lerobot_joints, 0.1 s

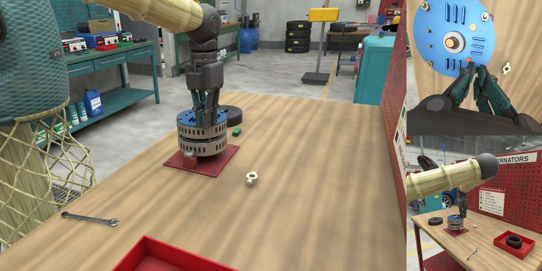R joints 116 48 53 105 -78 -69 -11, 738 -271 149, 1 0 -100, 87 -49 1, 9. Torso joints 703. Camera 802 -954 424, -10 90 -42, 100 9 -4
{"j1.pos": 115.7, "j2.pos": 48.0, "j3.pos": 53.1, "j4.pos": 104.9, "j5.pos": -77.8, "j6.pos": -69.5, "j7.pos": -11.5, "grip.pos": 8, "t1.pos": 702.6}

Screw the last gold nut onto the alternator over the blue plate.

{"j1.pos": 117.0, "j2.pos": 47.6, "j3.pos": 51.6, "j4.pos": 105.4, "j5.pos": -77.0, "j6.pos": -68.7, "j7.pos": 7.1, "grip.pos": 6, "t1.pos": 700.8}
